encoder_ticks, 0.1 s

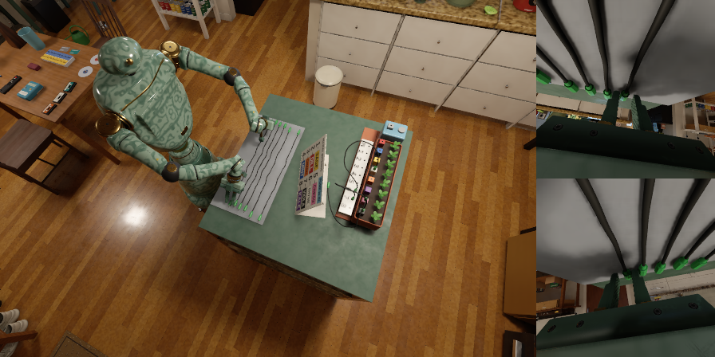R joints 75 14 -96 58 96 -131 5, 548 -258 907, 1 -70 -71, 100 2 -1, 22. L joints 74 17 -95 61 95 -132 5, 546 276 907, 1 71 -71, -100 2 1, 22. Torso joints 385. Base. Camera 996 -534 2093, -24 35 -90, 91 40 -9
2901,2208,951,2707,3144,558,2101,22,2894,2241,962,2737,3132,551,2100,22,385,0,0,2048

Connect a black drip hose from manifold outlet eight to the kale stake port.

2897,2202,952,2695,3132,569,2090,22,2889,2236,963,2725,3119,564,2088,22,385,0,0,2048
